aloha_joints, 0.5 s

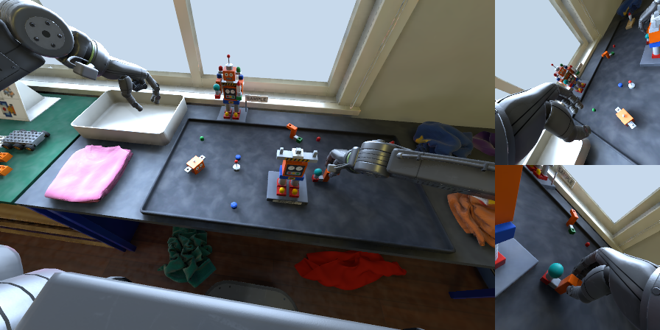R joints 92 57 -114 115 43 -52 74, 520 -209 61, 0 1 -100, 100 9 0, 13, tips 13 26 104, 20 51 106, 6 52 106, -8 34 52, -17 33 47. L joints 116 76 -100 107 100 -66 1, 499 320 281, 0 0 -100, -87 50 0, 30, tips 13 -18 104, 20 -60 105, 5 -61 105, -9 -34 55, -18 -33 49. Torso joints 611. Base. Camera 128 11 554, 61 9 -79, 14 -99 0
[2.022, 1.333, -1.745, 1.868, 1.739, -1.144, 0.021, 0.37, 0.013, -0.018, 0.104, 0.020, -0.060, 0.105, 0.005, -0.061, 0.105, -0.009, -0.034, 0.055, -0.018, -0.033, 0.049, 1.608, 0.989, -1.993, 2.008, 0.751, -0.910, 1.291, 0.16, 0.013, 0.026, 0.104, 0.020, 0.051, 0.106, 0.006, 0.052, 0.106, -0.008, 0.034, 0.052, -0.017, 0.033, 0.047, 0.611, 0.000, 0.000, 0.000]

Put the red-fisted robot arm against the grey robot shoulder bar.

[2.021, 1.334, -1.745, 1.868, 1.738, -1.143, 0.021, 0.37, 0.013, -0.018, 0.104, 0.020, -0.060, 0.105, 0.005, -0.060, 0.106, -0.009, -0.034, 0.055, -0.018, -0.033, 0.049, 1.884, 1.039, -1.909, 2.090, 1.129, -1.037, 1.030, 0.00, 0.015, 0.044, 0.098, 0.018, 0.041, 0.102, 0.005, 0.043, 0.102, -0.009, 0.034, 0.049, -0.017, 0.033, 0.044, 0.611, 0.000, 0.000, 0.000]
